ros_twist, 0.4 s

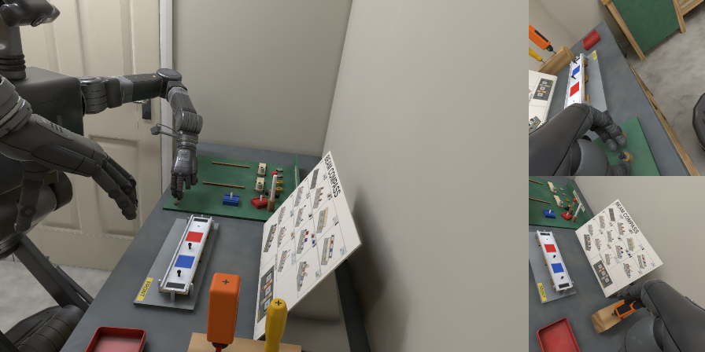R 520 -342 328, 0 0 -100, 63 78 0, 96, tips 15 -12 123, 21 106 124, 4 106 125, -13 107 122, -28 104 102. L 339 227 37, 0 0 -100, -37 93 0, 19, tips 15 -30 125, 24 -63 125, 6 -64 125, -10 -40 66, -21 -39 60. Base. Camera 846 -651 593, -23 87 -43, 94 31 11

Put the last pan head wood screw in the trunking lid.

right_twist: {linear: {x: 0.000, y: 0.000, z: 0.000}, angular: {x: 0.00, y: 0.00, z: 0.00}}
right_gripper: {position: 0.096}
right_thumb: {thumb_x: 0.000, thumb_y: 0.000, thumb_z: 0.000}
right_index: {index_x: 0.000, index_y: 0.000, index_z: 0.000}
right_middle: {middle_x: 0.000, middle_y: 0.000, middle_z: 0.000}
right_ring: {ring_x: 0.000, ring_y: 0.000, ring_z: 0.000}
right_little: {little_x: 0.000, little_y: 0.000, little_z: 0.000}
left_twist: {linear: {x: 0.000, y: 0.000, z: 0.000}, angular: {x: 0.00, y: 0.00, z: 0.00}}
left_gripper: {position: 0.006}
left_thumb: {thumb_x: 0.000, thumb_y: -0.021, thumb_z: 0.000}
left_index: {index_x: 0.000, index_y: 0.014, index_z: 0.000}
left_middle: {middle_x: 0.000, middle_y: 0.019, middle_z: 0.000}
left_ring: {ring_x: 0.000, ring_y: 0.000, ring_z: 0.000}
left_little: {little_x: 0.000, little_y: 0.000, little_z: 0.000}
cmd_vel: {linear: {x: 0.000, y: 0.000}, angular: {z: 0.000}}
